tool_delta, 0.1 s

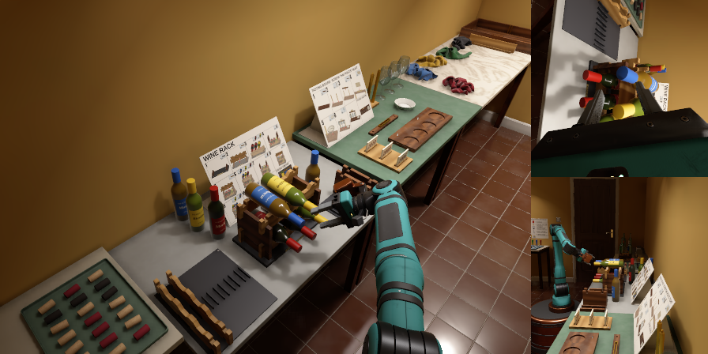R 180 850 828, -84 52 12, -51 -85 10, 56. Base. Camera 1085, 1 64 77, 100 -1 0

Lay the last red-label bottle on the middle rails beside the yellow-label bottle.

R507527506530535473500 B500500500
